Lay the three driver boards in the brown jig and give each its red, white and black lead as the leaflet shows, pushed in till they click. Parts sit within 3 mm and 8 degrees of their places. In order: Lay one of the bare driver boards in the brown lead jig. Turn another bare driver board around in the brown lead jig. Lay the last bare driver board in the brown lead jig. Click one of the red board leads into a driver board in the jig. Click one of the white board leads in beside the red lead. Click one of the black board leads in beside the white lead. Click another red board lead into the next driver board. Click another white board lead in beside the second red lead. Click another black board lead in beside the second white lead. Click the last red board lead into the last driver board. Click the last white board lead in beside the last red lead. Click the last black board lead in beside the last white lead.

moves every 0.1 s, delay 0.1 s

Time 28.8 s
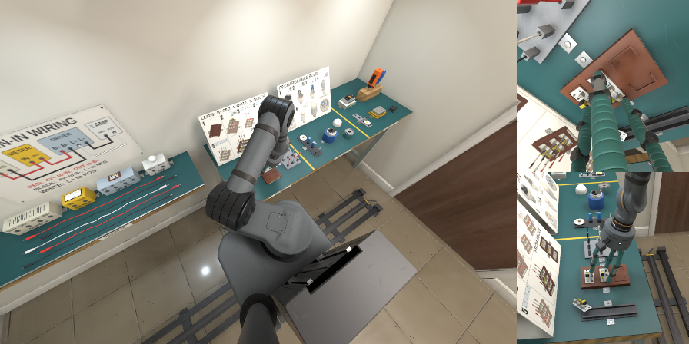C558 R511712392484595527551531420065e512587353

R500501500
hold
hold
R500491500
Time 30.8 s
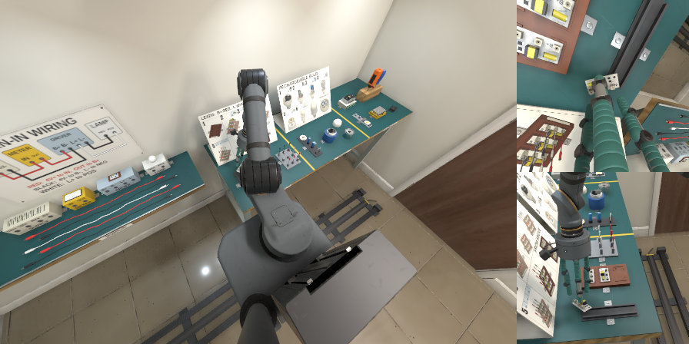C558 R476707396477596486516490402049e494583382

hold
R498509499501500500500
R496518498502501500500
R495519498
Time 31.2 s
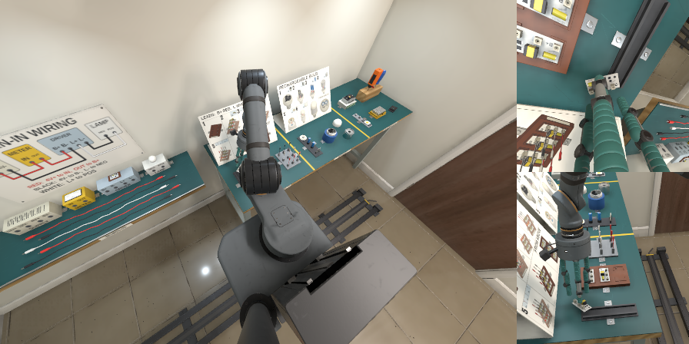C558 R475708396477596487516490402049e494584382

R496514499
R499508500
R500504500
hold
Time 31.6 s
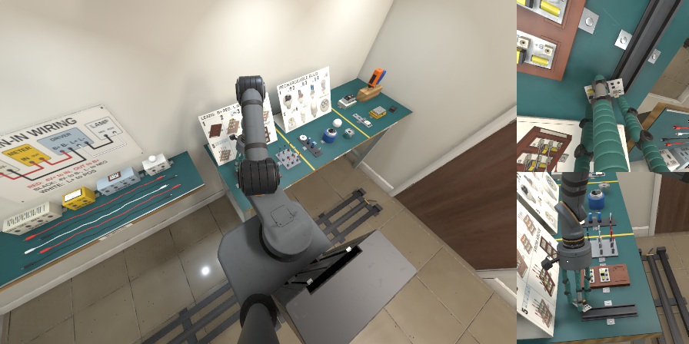C558 R474715395477596488516491402049e493589383

hold
R500500499500500500478
hold
hold
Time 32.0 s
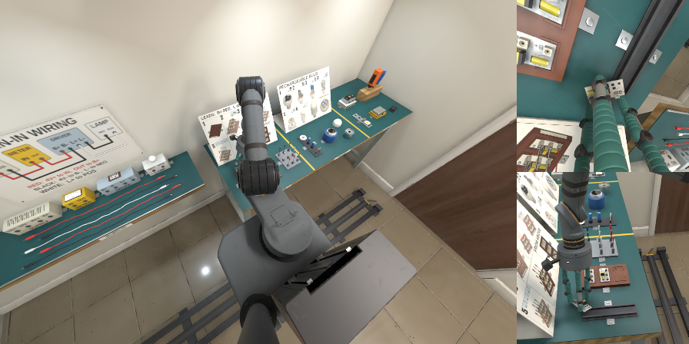C558 R474715395477596488515491402048e493589383

hold
R499500500
hold
hold
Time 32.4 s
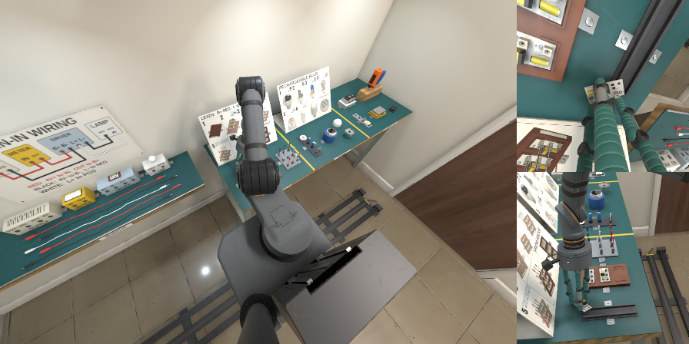C558 R474715395477596488515491402038e493589383

hold
hold
hold
R500497500
R500493500
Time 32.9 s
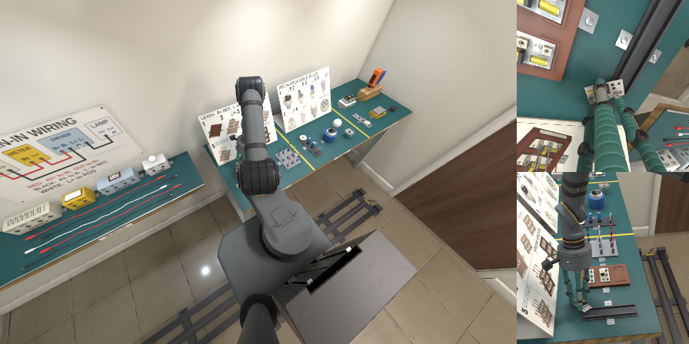C558 R474715395477596488515491402038e492589383

R500489500
R501486500500498500500
R507487498503489501500
R514490495505479501500
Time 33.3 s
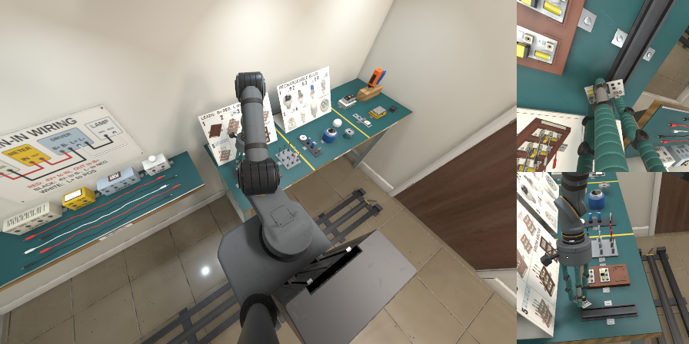C558 R474710395477597488519493402038e493585382

R520492493507472501500
R524494491508468500500
R526496490509465500500
R526498490508463500500
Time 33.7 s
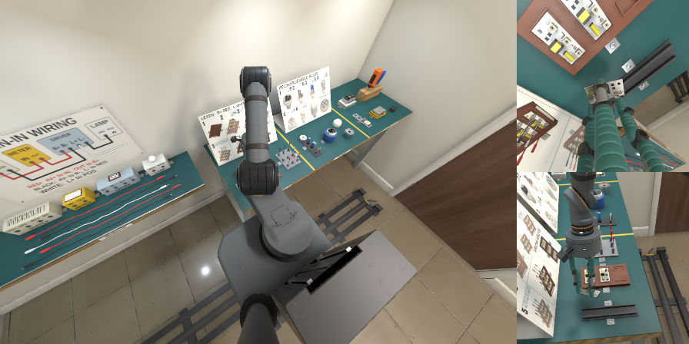C558 R483706392481598491559504420038e497580379

R526499489508460500500
R526499490508459499500
R526499490508458498500
R525500490507458498500
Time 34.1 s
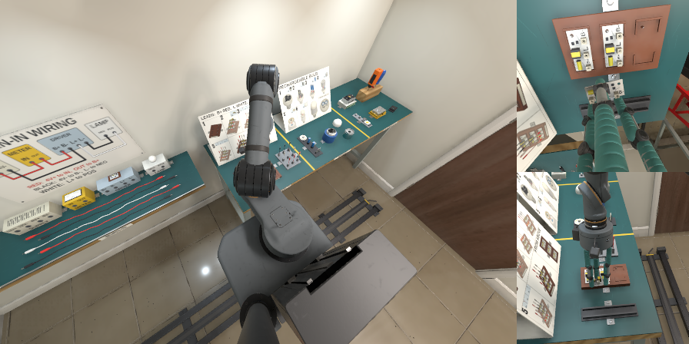C558 R495706388486599494595511469038e503577376

R526501489506457498500
R526501490505458498500
R525502490505460497500
R525503490505460497500
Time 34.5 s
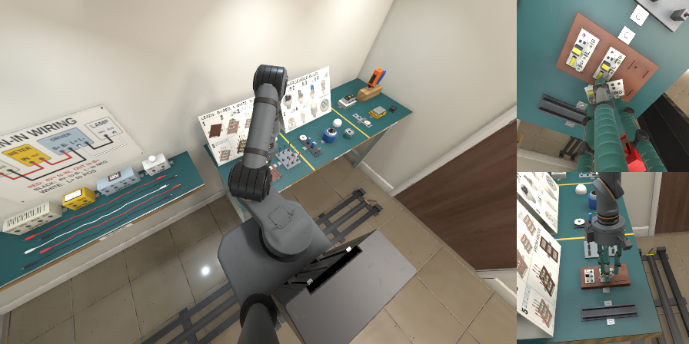C558 R507706383492600497594508534038e508575372

R524504490503463497500
R522505491502466497500
R517507494502470497500
R511508495502475497500
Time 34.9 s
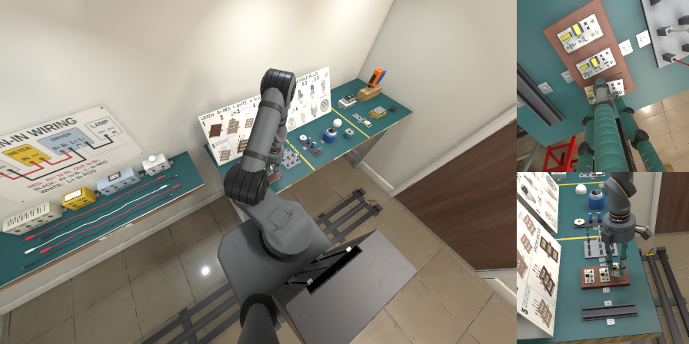C558 R517708379498600500562502578038e513576368

R505508496501485498500
R502506498
R500503500
hold
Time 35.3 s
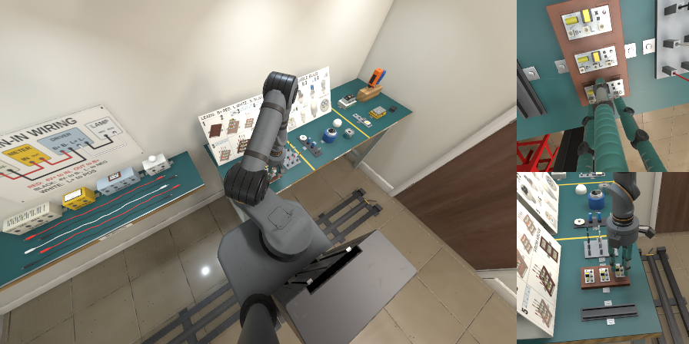C558 R519711378500600501546499589038e515579368

hold
R500500500
hold
hold
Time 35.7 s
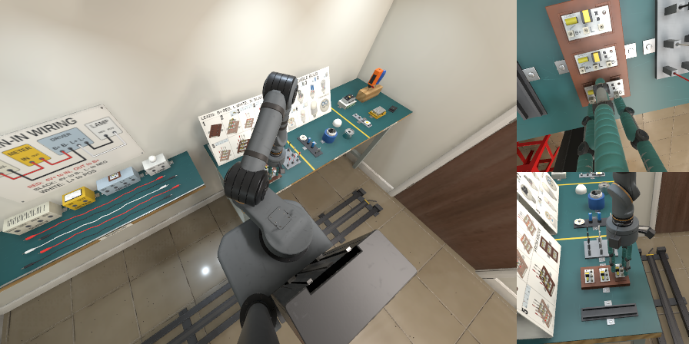C558 R519711378500600501547499588038e515579369

R498501501498500500500
R498502500496500500500
R501503499495500499500
R503502500495500499500
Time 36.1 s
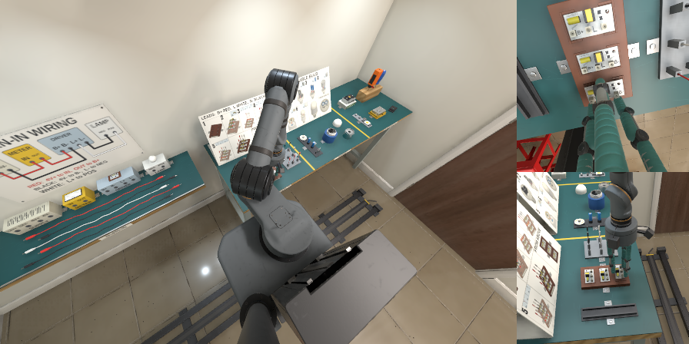C558 R519711378499600497547503588038e517579373

R502502499e502502521
R501502499498500498500e498502510
R498503499
R498504499
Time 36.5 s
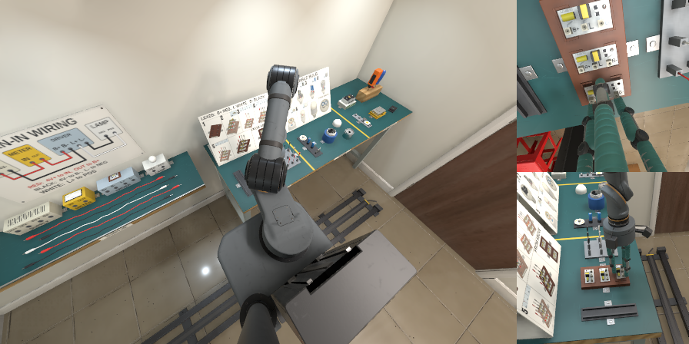C558 R519712378501600494547505588038e518579381

R499505500
R499505502
R499506504500499501500
R498507504502499501500
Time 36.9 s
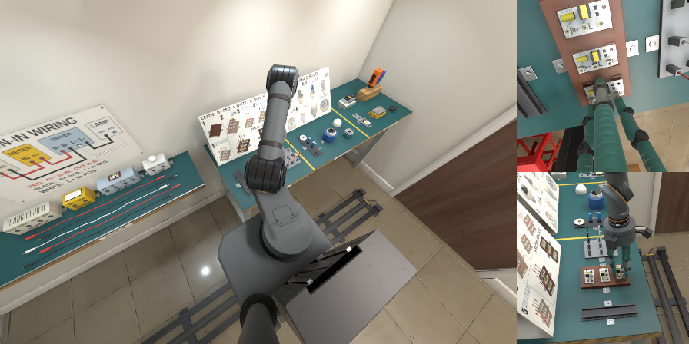C558 R519712379501600494548504588038e518580381

R498507502504499501500
R498508500503499501500
R499507499501499501500
R498507498
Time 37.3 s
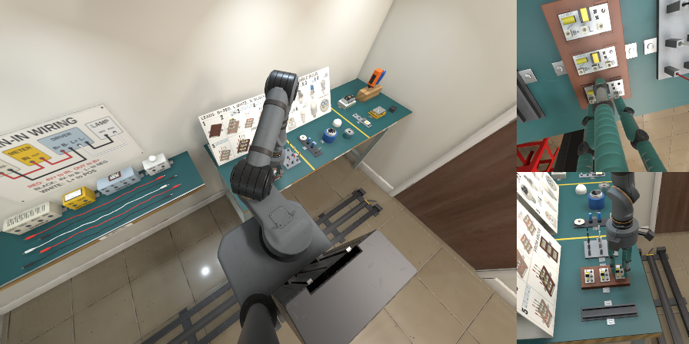C558 R520712379501600501547498588038e517580375

R498506498498500502500
hold
hold
hold
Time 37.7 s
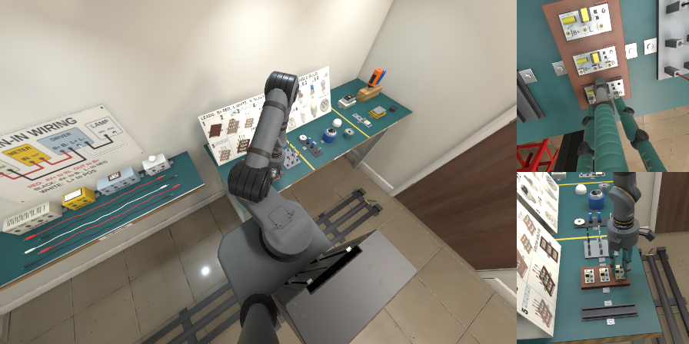C558 R519712379501600502547498588038e517580372

R498503498
R499499498
R499496499
R500493500
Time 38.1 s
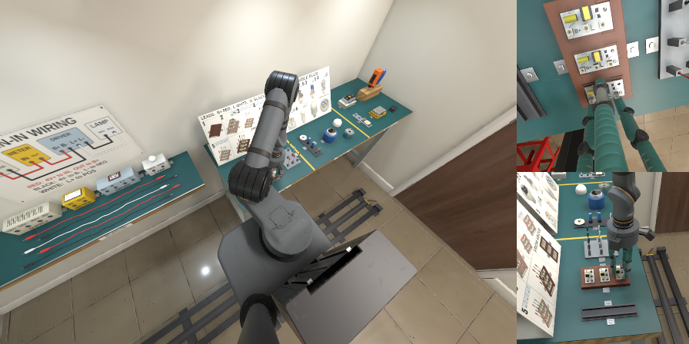C558 R519712378500600500547500588038e517580372

hold
hold
hold
hold
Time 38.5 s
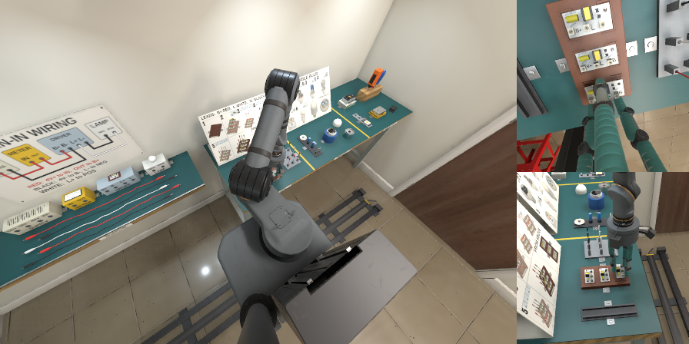C558 R519711378500600500547500588038e517578372

hold
R500501501497500500500
R500503501494500500500
R500504501494500500500
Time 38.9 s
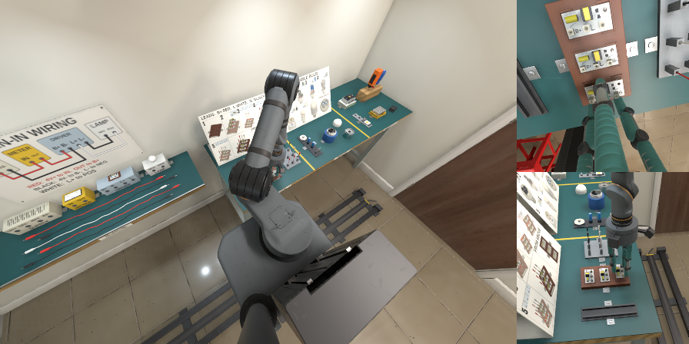C558 R519711378499600497547503588038e517579372

R500504500497500499500e510501536
R500503499e512500538
R500504498
R499505498e510502527
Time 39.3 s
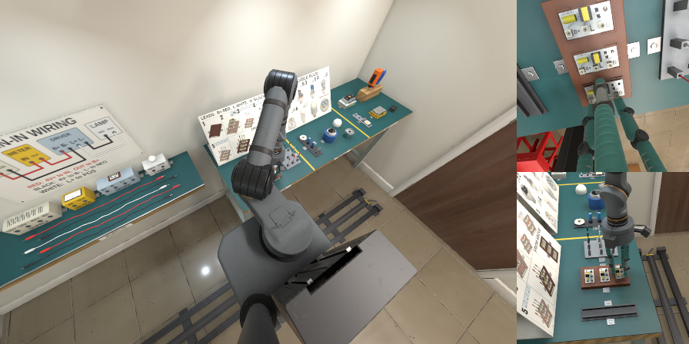C558 R519712378500600492547507588038e516580374

R500503501500500500500
R500502504500500501500
R500502504503500501500
R499502502505500501500
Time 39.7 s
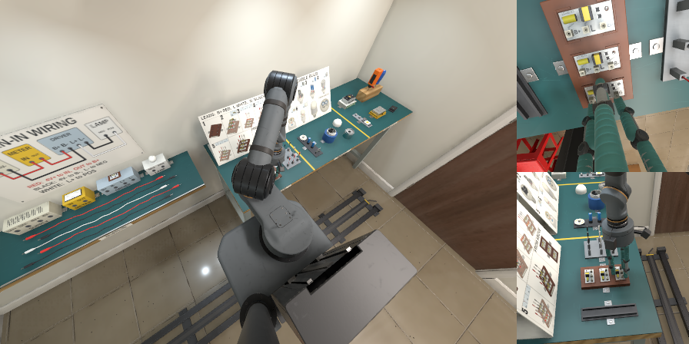C558 R519713378499600493547507588038e516582375

R499502501505500500500
R500502500504500500500
R500502500e492504477
R500501500e491503480
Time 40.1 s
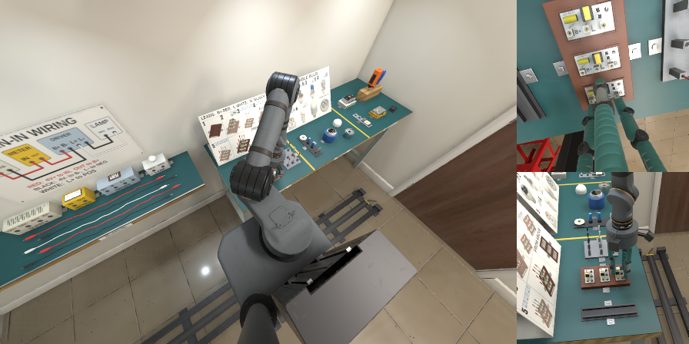C558 R519714378499600500547501588038e518582374

Re490504480
Re490504479
Re490504479
Re490504479
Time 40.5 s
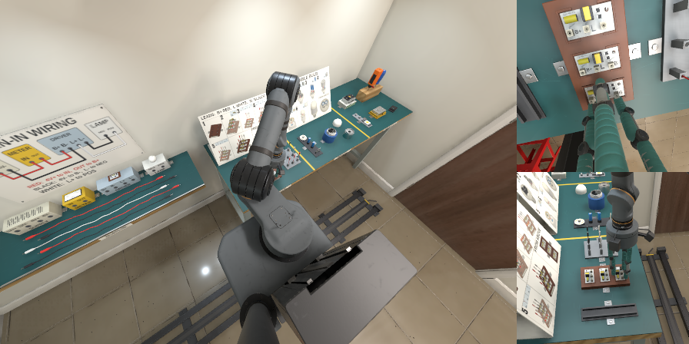C558 R519714378499600499547501588038e518582374

hold
hold
R500501500500500500510
hold
hold
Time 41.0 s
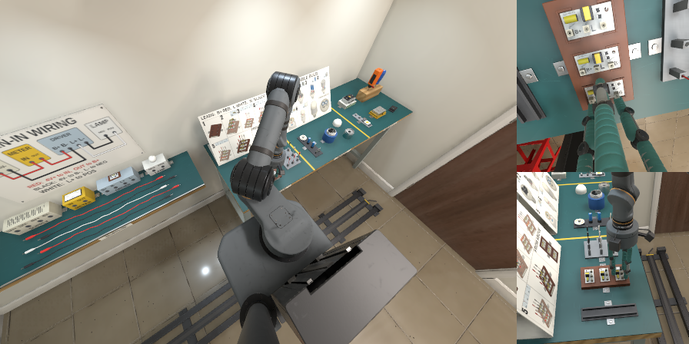C558 R519714378499600500547501588040e518582374

hold
hold
hold
R500489499
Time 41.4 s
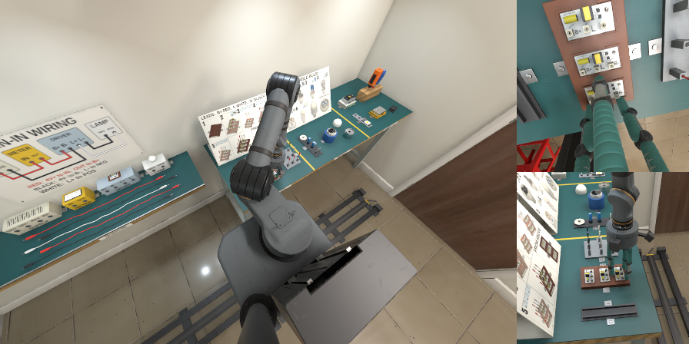C558 R519714378499600500547501588048e518582374

R500479500
R500484500
Re503495506
hold
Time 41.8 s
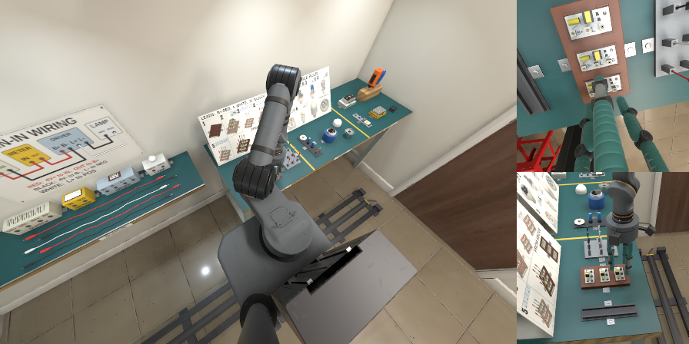C558 R519708378499600500547501588048e518576373

R501501499
R501500499e504499514
hold
Re504499517
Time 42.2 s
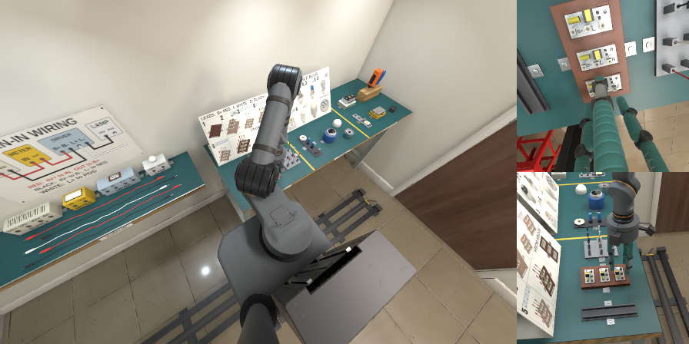C558 R519709378499600500547501588048e519576374

Re504499517
Re505499526
Re503500516
R501500499500500500500e502501512
